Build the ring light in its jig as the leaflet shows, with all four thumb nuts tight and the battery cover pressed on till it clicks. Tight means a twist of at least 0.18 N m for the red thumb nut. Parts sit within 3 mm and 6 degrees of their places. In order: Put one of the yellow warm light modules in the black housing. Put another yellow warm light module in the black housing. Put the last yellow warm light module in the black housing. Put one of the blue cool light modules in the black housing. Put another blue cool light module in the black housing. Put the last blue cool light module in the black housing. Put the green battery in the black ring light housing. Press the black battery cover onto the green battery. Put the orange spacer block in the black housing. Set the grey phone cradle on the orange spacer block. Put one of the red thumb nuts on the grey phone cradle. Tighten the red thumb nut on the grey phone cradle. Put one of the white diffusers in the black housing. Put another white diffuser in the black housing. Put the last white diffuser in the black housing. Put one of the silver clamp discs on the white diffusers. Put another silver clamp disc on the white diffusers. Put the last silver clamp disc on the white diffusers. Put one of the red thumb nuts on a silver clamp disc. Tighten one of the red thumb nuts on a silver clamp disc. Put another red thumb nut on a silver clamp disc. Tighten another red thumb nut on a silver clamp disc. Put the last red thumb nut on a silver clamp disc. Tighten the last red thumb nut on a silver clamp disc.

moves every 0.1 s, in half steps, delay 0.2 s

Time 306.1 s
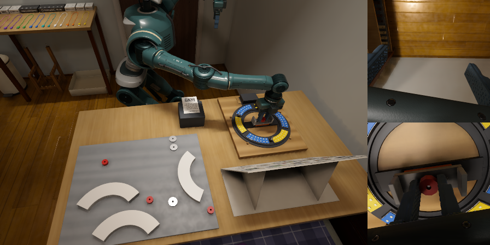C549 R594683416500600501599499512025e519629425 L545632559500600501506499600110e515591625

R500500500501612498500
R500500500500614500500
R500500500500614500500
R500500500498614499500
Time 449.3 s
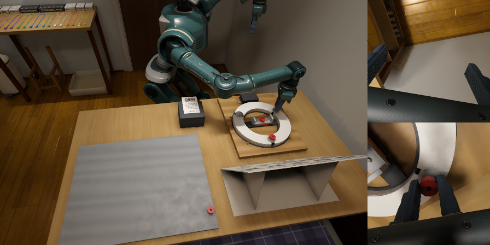C549 R615679433501600502523498597024e541634417 L596632544500600501526499597110e580591615

R500508500
hold
hold
R500502500499524502500
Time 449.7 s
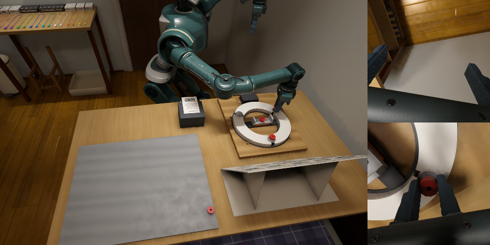C549 R615681433501600502522498597024e541635417 L596632544500600501526499597110e580591616

R500502500499552502500
R500502500500580500500
R500502500500600500500
R500502500500610500500
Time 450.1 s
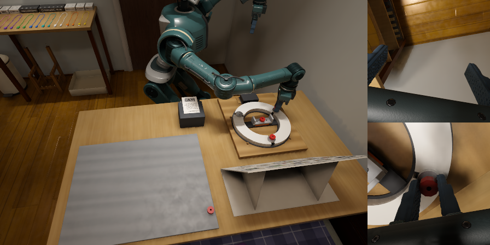C549 R615681433501600502540498592024e541635418 L596632544500600501526499597110e580591615

R502502501500612500500
R502502501499610502500
R502502501500610500500
R502502501500610500500
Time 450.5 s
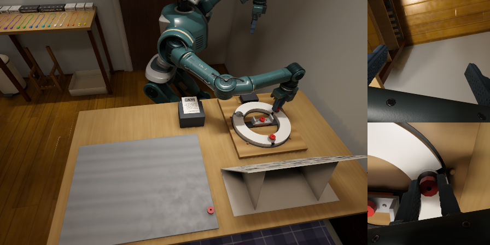C549 R615681433501600502594499534024e542636418 L596632544500600501526499597110e580591615

R502502501499612502500
R503502499500610500500
R501502498500610500500
R501502498500610500500
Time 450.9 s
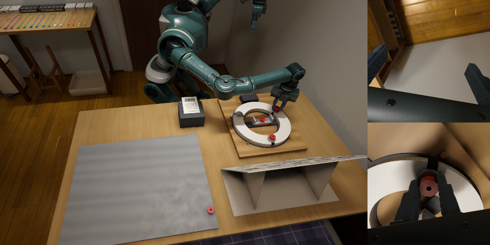C549 R615681433501600502587500452024e542637418 L595632544500600501526499597110e580591615

R501502498500612500500
R501500498500612500500
R501502498500612500500
R501502498500612500500
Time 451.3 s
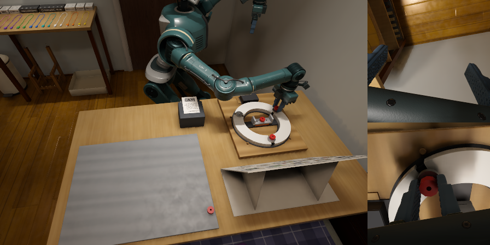C549 R616681433501600502522501402024e542639419 L595632544500600501526499597110e580591615

R501502498500612500500
R501500498500610500500
R498500499500612500500
R498500499500612500500
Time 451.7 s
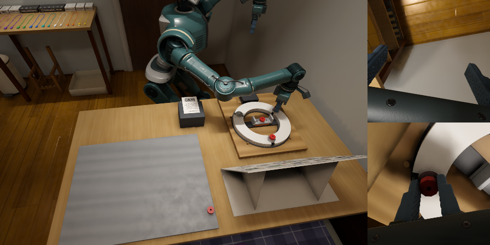C549 R615681432501600502441502419024e542640419 L595632544500600501526499597110e580591615

R498500499499610502500
R500500500500610500500e503516507
R500500500500612500500
R499500502499612502500
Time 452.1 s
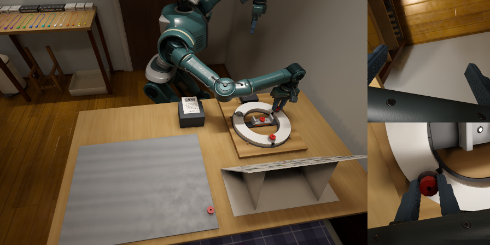C549 R615681432501600502400501491024e542642420 L596632544500600501526499597110e580591615

R499500502500606500500
R499500502500586500500
R499500502500562500500
R499500502500534500500
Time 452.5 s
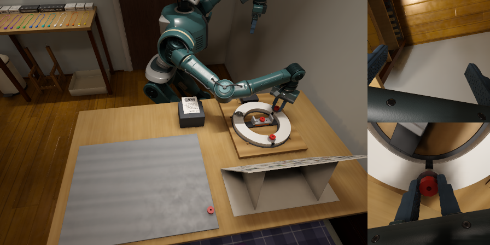C549 R615681432501600502427500569024e542645421 L596632544500600501526499597110e580592615

hold
hold
R502500501500476500510
R502500501500448500508
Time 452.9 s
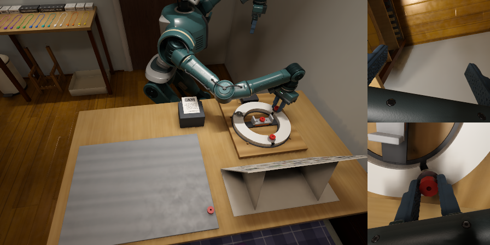C549 R615681432501600501450499587024e543646421 L596632544500600501526499597110e580592615

R502498501500420500500
R501498498500398500500
R500500500500388500500
R500500500500386500500
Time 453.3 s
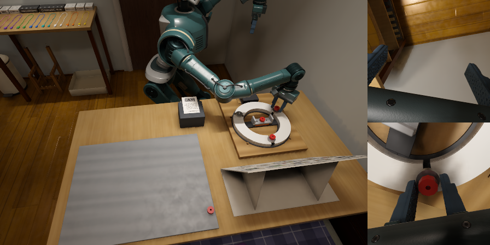C549 R615681433501600501423500564032e543644421 L596632544500600501526499597110e580592615

R500500500500386500500
R500500500500384500500
R500500500500386500500
R501500498500388500500
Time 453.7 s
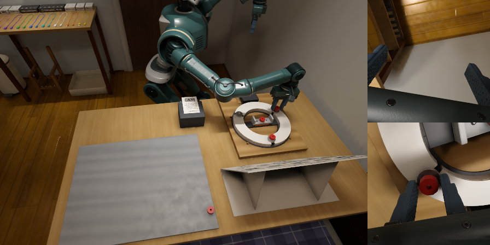C549 R615681433501600501402501482032e542642420 L596632544500600501526499597110e580592615

R500500500500388500500
R498500499500386500500
R498500499500386500500
R500500500502386501500
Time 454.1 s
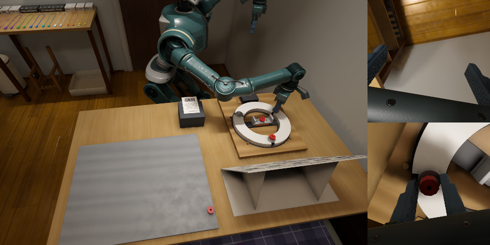C549 R615681433501600501450501413032e542640419 L596632544500600501526499597110e580592615

R502500501500386500500
R502500501500386500500
R500500500500386500500
R500500500502388501500
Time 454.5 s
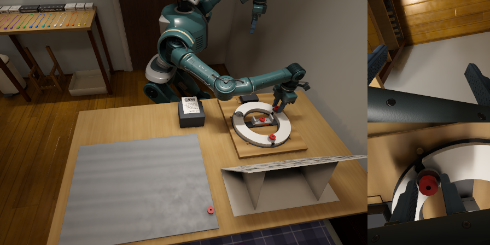C549 R615681433501600501534501406032e542638418 L596632544500600501526499597110e580592615

R500500500502388501500
R500500500500386500500
R498500499500384500500
R500500500500386500500
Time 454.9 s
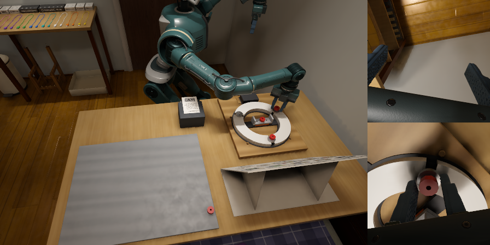C549 R615681433500600502594500465032e542636418 L596632544500600501526499597110e580592615

R500500500500386500500
R500500500502386501500
R501500498502386501500
R500500500500392500500
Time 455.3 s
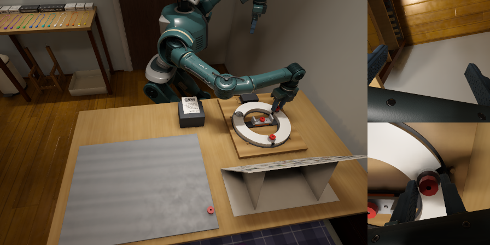C549 R615681433501600501587499549032e541635418 L596632544500600501526499597110e580592615

R500500500500412500500
R500500500500434500500
R500500500500466500500
R500500500500490500500
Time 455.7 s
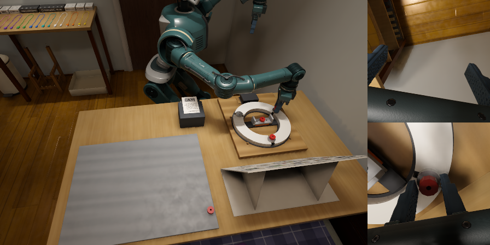C549 R615681433500600501526499597032e542634418 L596632544500600501526499597110e580592615

hold
R500500500500500500500
hold
R500500500500500500468
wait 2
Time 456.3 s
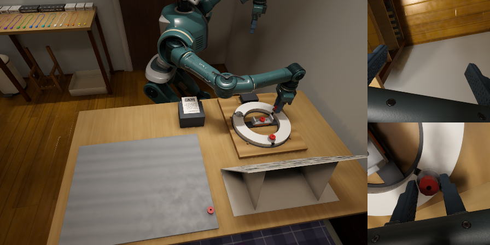C549 R615681433500600501511499599032e541634418 L596632544500600501526499597110e580592615

hold
R500500500500504500500
R500500500500524500500
R500500500500550500500
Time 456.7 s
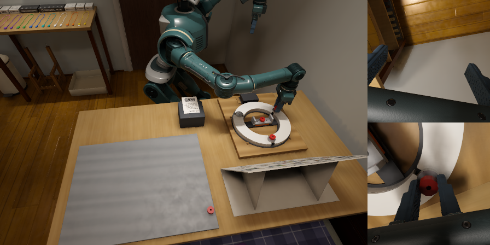C549 R615681433500600501511499599025e542634418 L596632544500600501526499597110e580592615

R500500500500580500500
R500500500500602500500
R500500500500612500500
R500500500500612500500e501512503
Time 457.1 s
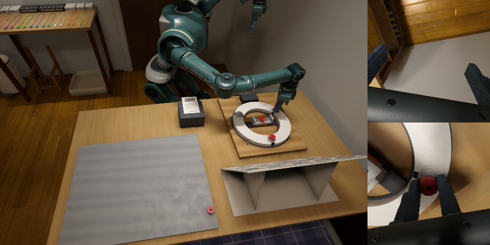C549 R615681433500600501546499589025e542634418 L596632544500600501526499597110e580592615

R500500500500614500500
R500500500500614500500
R500500500498614499500
R500500500498612499500
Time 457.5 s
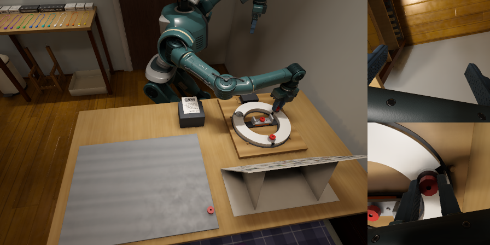C549 R615681433500600502597499523025e542636418 L596632544500600501526499597110e580591615

R500500500500614500500
R500500500500614500500
R500500500500614500500
R500500500500614500500
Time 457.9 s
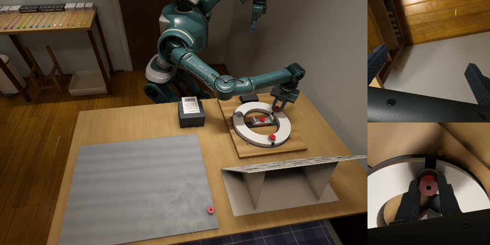C549 R615681433501600502580500440025e542637418 L596632544500600501526499597110e580591615

R500500500499612502500
R500500500499614502500
R500500500500612500500
R500500500500614500500
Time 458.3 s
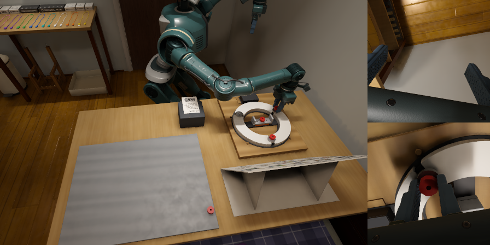C549 R615682433501600502506502400025e542639419 L596632544500600501526499597110e580591615

R500500500499614502500
R500500500500616500500
R500498500500614500500
R500498500499614502500
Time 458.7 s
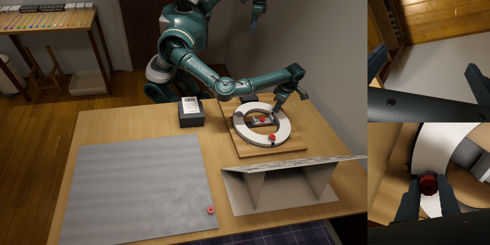C549 R615682433501600502428502431025e542640419 L596632544500600501526499597110e580591615

R500498500499614502500e506512509
R500498500500614500500
R500498500499612502500
R500498500499610502500
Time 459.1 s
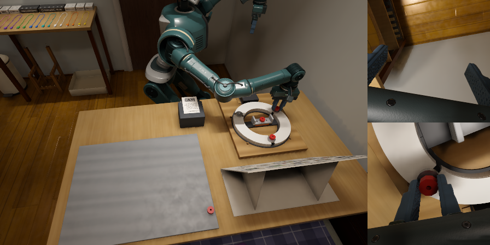C549 R615682433501600502401501511025e542643420 L596632544500600501526499597110e580591615

R500498500500590500500
R500498500500564500500
R500498500500536500500
hold
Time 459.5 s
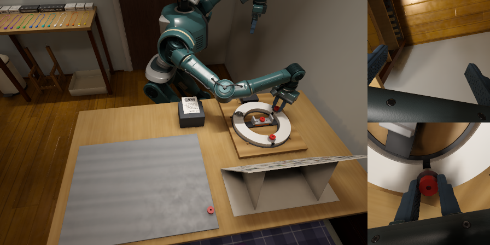C549 R615682433501600502437499578025e543645421 L596632544500600501526499597110e580591615

hold
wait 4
R500496500
hold
hold
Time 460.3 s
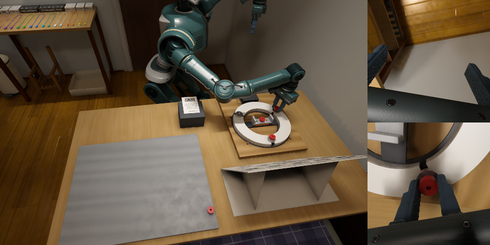C549 R615682433501600502450499587025e543645421 L596632544500600501526499597110e580591615

R500496500500476500510
R500494500500448500507
R499498502499420502500
R500502500499398502500
R500502500500388500500
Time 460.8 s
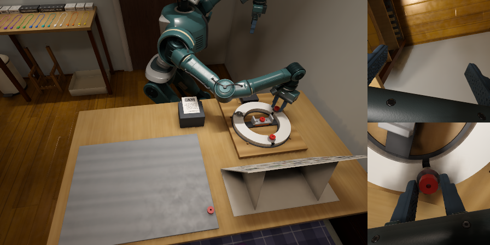C549 R615681433501600501429500571032e543644421 L596632544500600501526499597110e580591615

R498500499502386501500
R500500500502384501500
R500500500500386500500
R500500500500386500500
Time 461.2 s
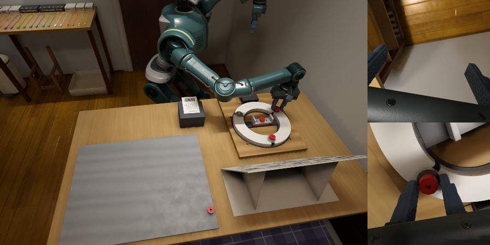C549 R615681433500600501400500493032e543642420 L596632544500600501526499597110e580591615

R500500500501386498500
R500500500501386498500
R500500500500388500500
R500500500500388500500
